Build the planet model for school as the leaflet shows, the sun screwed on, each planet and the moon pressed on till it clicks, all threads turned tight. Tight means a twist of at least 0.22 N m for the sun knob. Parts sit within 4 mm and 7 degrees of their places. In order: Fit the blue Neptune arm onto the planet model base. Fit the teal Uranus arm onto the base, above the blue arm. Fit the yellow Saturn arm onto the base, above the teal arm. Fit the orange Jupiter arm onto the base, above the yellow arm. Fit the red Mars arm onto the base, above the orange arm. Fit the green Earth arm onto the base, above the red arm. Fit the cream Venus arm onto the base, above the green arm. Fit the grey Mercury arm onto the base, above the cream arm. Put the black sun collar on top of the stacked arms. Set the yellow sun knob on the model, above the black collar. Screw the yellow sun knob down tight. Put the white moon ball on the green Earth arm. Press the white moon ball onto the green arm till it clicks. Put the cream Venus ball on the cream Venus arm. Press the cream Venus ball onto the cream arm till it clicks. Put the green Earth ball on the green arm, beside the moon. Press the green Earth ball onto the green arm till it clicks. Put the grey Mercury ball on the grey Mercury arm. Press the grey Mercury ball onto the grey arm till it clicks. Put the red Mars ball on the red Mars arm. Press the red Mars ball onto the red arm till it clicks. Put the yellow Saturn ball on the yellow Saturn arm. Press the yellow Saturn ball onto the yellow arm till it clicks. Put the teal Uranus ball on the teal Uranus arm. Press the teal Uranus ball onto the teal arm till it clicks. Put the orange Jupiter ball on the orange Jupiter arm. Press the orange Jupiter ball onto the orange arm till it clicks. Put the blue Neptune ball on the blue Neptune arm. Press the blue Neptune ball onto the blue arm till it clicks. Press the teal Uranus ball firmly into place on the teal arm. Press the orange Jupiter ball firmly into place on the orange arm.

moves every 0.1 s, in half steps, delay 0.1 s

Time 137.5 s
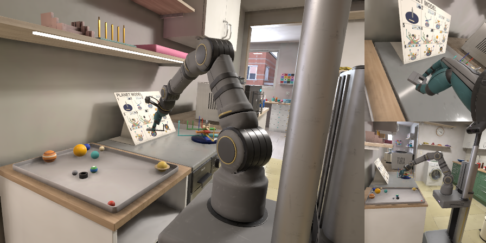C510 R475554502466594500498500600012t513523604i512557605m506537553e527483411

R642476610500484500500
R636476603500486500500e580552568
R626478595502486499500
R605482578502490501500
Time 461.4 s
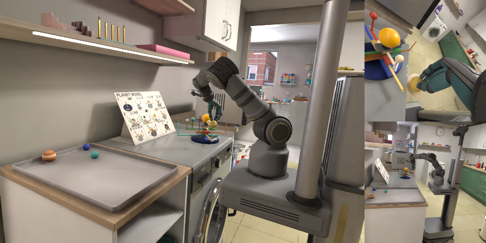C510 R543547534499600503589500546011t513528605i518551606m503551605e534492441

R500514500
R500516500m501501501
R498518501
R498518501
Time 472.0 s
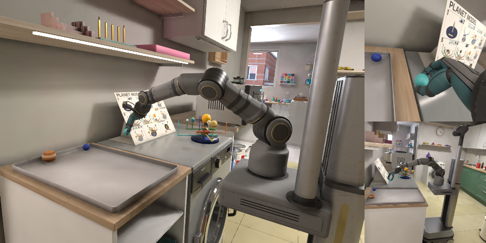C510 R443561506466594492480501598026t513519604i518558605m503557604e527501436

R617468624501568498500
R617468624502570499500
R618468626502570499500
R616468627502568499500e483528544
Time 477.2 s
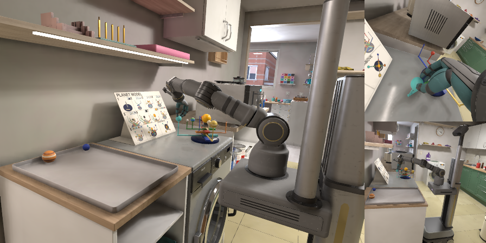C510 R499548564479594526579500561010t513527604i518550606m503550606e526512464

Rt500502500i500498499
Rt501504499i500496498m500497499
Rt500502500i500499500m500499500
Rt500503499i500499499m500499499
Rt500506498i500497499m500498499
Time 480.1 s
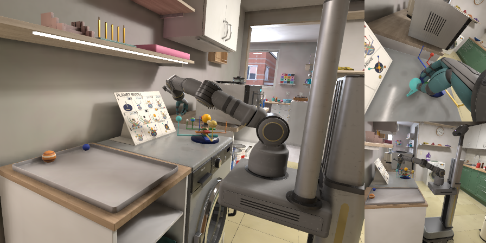C510 R499546564479594527579500561014t512526604i518554606m504552605e527511465

R500488500
R500488500
hold
hold
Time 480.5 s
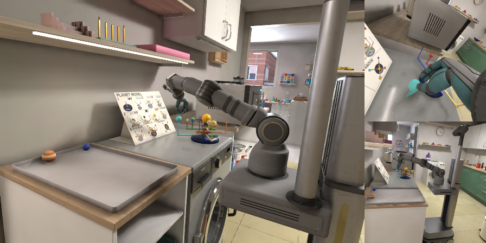C510 R499544564479594527579500561013t512526604i518552605m504552605e527511465

hold
hold
B500502500
B501510500
B502522500
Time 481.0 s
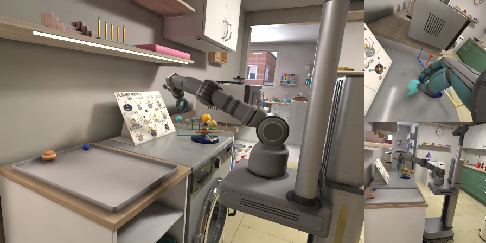C510 R498544563479594527579500561013t512526604i518552605m504552605e526511464

B503534500
B504544500
B505553500
B506561500
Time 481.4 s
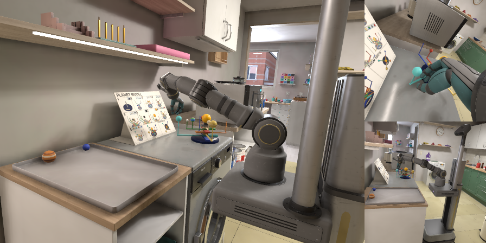C510 R489544549479594527579500561013t512526604i518552605m504552605e517511450

B506566500
B506569500
B506570500
B506569500
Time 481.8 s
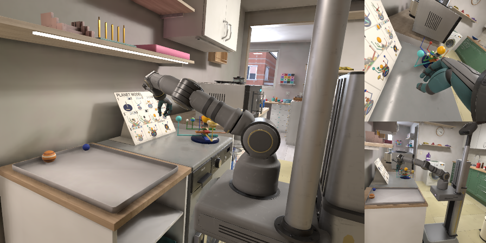C510 R473544525479594527579500561013t512526604i518552605m504552605e502511427

B506565500
B506559500
B505552500
B504543500
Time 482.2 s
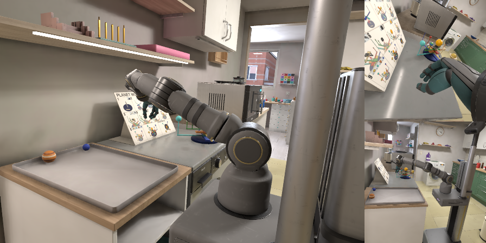C510 R459544504480594527579500561013t512526604i518552605m504552605e488511406

B503532500
B502521500
hold
hold
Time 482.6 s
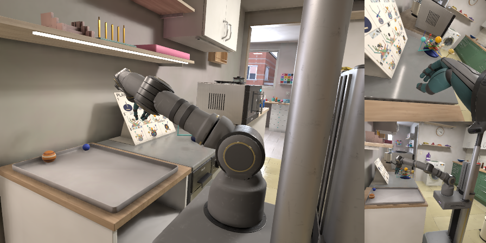C510 R454544496480594527579500561013t512526604i518552605m504552605e482511398

hold
hold
hold
hold
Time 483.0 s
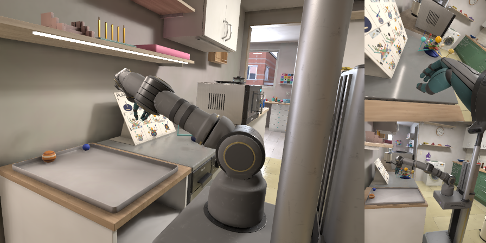C510 R454544497479594527579500561013t512526604i518552605m504552605e482511398

hold
R490504494502496501500i500501500m500501500
R476508486503492503500t500497500i500503500m500504500
R449516470506482507500
R425526458508474508500t500497500i500503500
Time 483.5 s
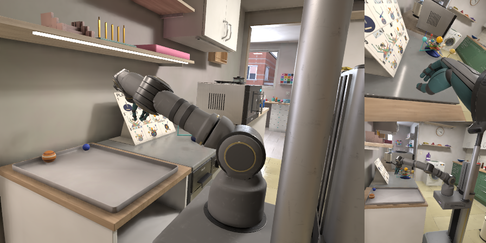C510 R451545495477593527577500564018t512524604i518554605m504555605e481510395

R398534442514464513500t500495500i500505500m500504500
R381542432514458515500t500497500i500503500m500503500
R369544425515454519500t501494500i500506500m500506500
R366546423513452519500t501498500i500502500m500502500
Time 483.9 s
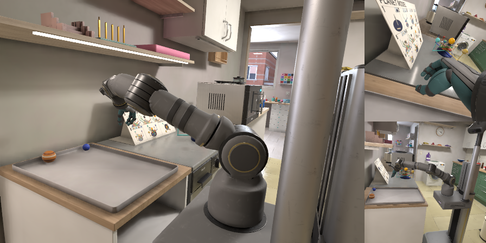C510 R433551485464589528562500579026t512520604i518559605m504559605e478510384

R364546424514452521500t500493500i500507500m500507500
R364548424512452522500t500497500i500502500m500502500
R365548426510452524500t500492500i500507500m500507500
R365546426509452525500t500498500i500502500m500502500
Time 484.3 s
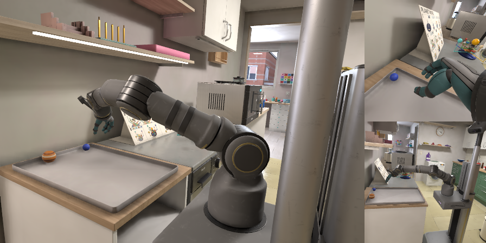C510 R411558473448583522539500592037t513515604i518564605m504564605e476512377

R365548428506452523500t500493500i500507500m500507500
R370548431506454523500t500498500i500502500m500502500
R387550439504460522500t500493500i500506500m500507500
R406548450503468518500t500498500i500501500m500502500
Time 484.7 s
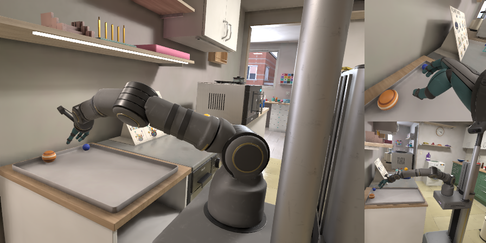C510 R389566461434575510515500599047t513510604i518569606m504569605e475516378

R438538467501478512500t500494500i500506500m500506500
R462530481500486508500
R484518494
R493510498
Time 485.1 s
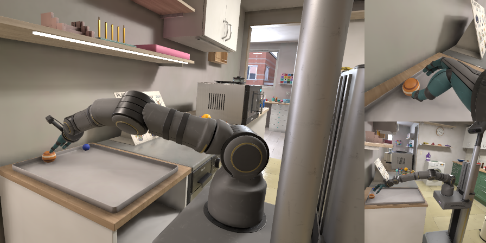C510 R381572456430571504505500600058t512504604i518575606m504575605e474521380

hold
hold
R501500502
hold
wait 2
